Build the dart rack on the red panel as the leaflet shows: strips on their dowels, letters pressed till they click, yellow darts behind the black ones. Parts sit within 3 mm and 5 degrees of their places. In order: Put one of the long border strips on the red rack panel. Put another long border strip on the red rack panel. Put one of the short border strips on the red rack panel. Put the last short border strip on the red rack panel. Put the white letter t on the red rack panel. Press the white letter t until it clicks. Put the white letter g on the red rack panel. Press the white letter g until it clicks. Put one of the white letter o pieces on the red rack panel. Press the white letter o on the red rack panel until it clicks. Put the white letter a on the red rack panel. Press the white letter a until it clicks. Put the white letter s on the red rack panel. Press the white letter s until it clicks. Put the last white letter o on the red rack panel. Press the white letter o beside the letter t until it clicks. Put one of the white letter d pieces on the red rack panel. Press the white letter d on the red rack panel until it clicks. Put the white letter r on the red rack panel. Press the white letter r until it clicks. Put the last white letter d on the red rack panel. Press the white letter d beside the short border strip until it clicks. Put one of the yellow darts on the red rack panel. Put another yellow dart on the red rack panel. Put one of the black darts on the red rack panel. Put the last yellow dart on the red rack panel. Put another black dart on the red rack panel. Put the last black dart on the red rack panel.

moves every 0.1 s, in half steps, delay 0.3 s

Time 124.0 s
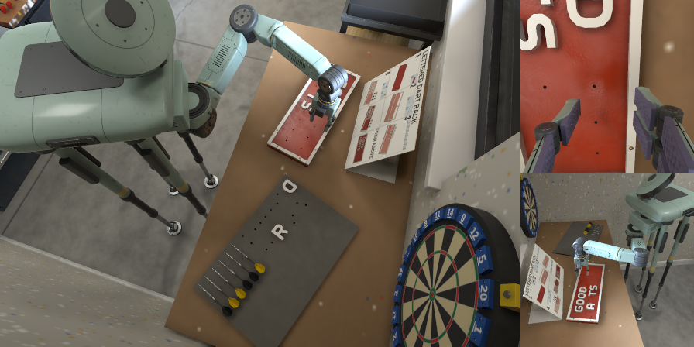C568 R548751401500600501584500446055e482691464

R453500375498504501500e564498442
R453500375498504501500e562484430
R450500375498506501500e570504423
R451500376e573520417
R452502378498504501500e567508405
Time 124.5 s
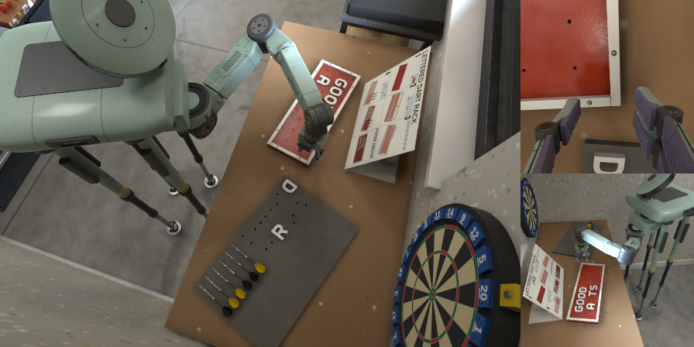C568 R535751368500600501582500443055e497691452

R450500375500504500500e557490394
R450500375500504500500e547486386
R454502377497504499500e538490386
R455504379497504499500e530492384
R457512391
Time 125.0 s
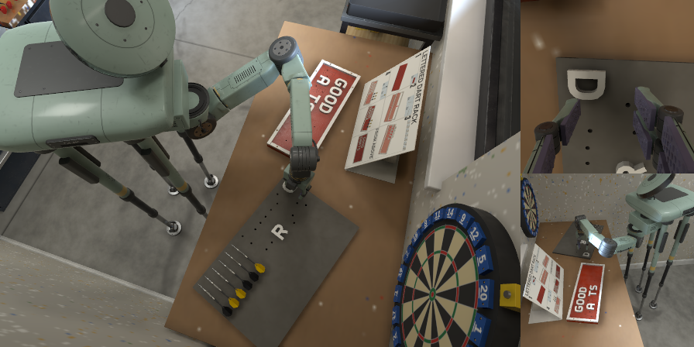C568 R522751335500600501580501440055e515690427

R463522406
R475528432498502501500
R485528456
R492518477
R498506492
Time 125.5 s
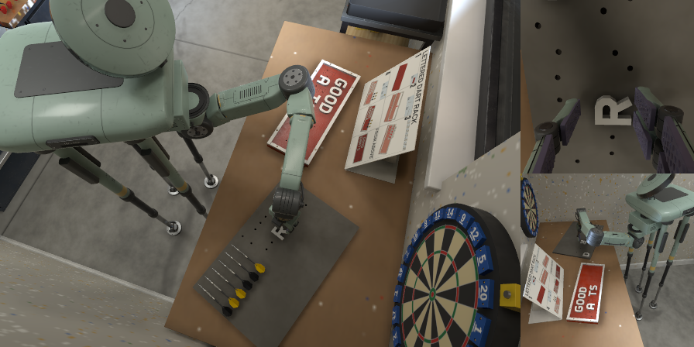C568 R511754306500600501579501438055e522688398

hold
hold
R501514502
R501528502499498498500
R501530502
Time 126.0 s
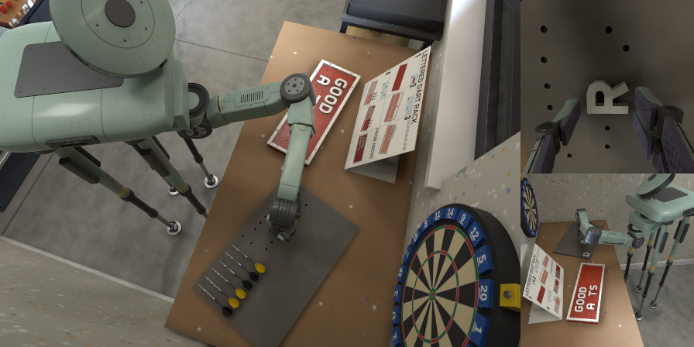C568 R509757302500600500578501438055e523690391

R500522500
R500514500
R500508500
R500504500
hold
